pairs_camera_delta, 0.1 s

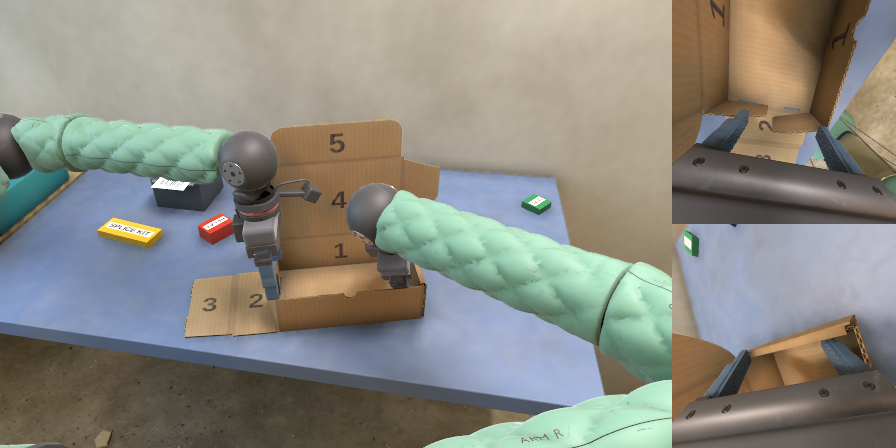R 124 67 950, 32 39 86, -3 92 -40, 97. L -104 81 904, 12 83 54, 4 54 -84, 94. Camera 1466, -3 -82 -57

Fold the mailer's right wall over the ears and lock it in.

R: position x=-2 y=-10 z=+2 rotation rx=-5.3 ry=-4.5 rz=+2.3 grip=-1 | L: position x=+0 y=+8 z=+7 rotation rx=+0.7 ry=+0.0 rz=+0.9 grip=+3
